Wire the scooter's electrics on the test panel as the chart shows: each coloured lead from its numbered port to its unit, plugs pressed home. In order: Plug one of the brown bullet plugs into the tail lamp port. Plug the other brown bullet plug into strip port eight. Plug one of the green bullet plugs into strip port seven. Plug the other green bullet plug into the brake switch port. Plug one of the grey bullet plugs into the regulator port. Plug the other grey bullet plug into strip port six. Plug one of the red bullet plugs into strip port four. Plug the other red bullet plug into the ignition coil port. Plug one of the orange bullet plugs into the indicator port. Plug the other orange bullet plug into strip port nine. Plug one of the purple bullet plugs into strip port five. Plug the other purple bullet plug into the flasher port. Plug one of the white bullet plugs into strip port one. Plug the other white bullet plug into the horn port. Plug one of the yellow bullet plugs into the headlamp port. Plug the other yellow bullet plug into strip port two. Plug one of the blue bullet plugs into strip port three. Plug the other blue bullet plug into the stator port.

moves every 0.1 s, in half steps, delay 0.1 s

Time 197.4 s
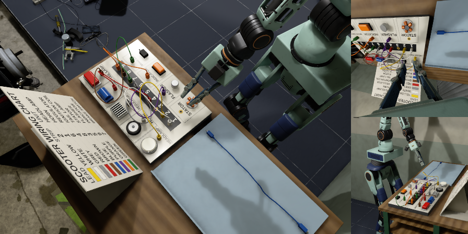C566 R515688353446582480572534440024e600559386

R504492497509496500500
R503492499509496500500
R503488495508494502500
R504490497508496502500
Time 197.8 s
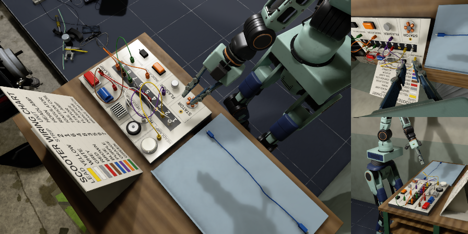C566 R515685353446583483574537444024e605558383

R504494497509496500500
R502490496508496502500
R504488497510494503500
R508484493515490501500e546510447
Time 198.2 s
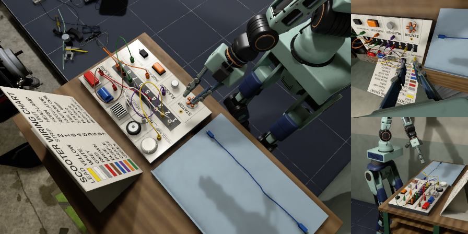C566 R516683352446583486576541449024e611559377

R509482491520490501500e553516435
R508480488521488502500e556518436
R510484494521488502500e551520443
R516498486528484503500e552532428
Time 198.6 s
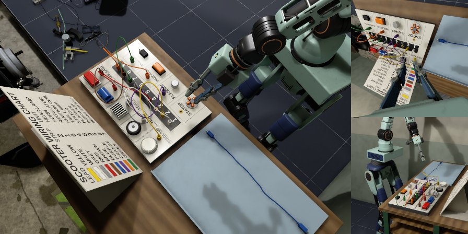C566 R518680351446584493579547461024e619561367

R528522476542478501500e556552401
R536542469550474498500e558572388
R539554466553472497500
R541560467552470495500
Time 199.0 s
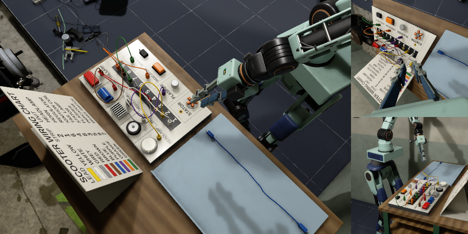C566 R523683346446584508583555489024e631572347

R542562465554470491500
R541562467553472488500
R539562466551472487500
R537564467550472485500
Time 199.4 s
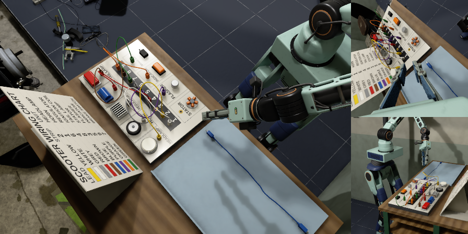C566 R533698338446578532584544533024e644598325

R532566471549474482500e514586453
R528568476547476481500
R521572479546478480500
R516564486537484485500
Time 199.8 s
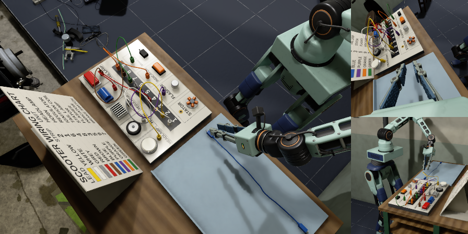C566 R539710333448570548579520558024e646612318

R512548490523490489500
R507526495
R501510498502498496500
hold
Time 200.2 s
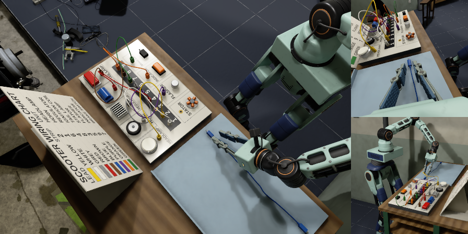C566 R542721330449564557575500566024e644623313

hold
R499500502
R493504505
R487508512497500501500
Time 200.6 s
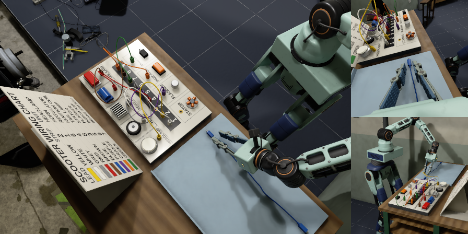C566 R542722330449564557575500566024e644623313

R479514519
R476520521498500499500
R481522515
R491522509
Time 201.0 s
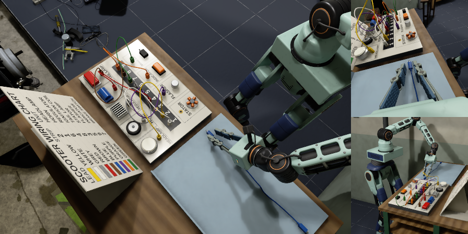C566 R537725335449565557575500566024e639625311

R497518505e500518496
R496512503
R498506499
hold
